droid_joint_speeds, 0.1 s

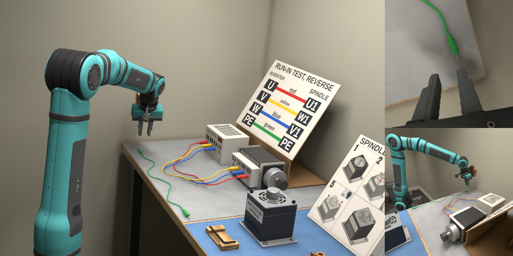R joints -45 3 106 13 54 -37, 512 507 887, 9 34 -94, -97 24 -1, 22. Camera -230 -1234 1538, 45 83 -31, 89 -45 8

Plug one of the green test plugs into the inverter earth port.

[0.01, 0.02, 0.03, 0.09, 0.02, -0.25, 0.80]
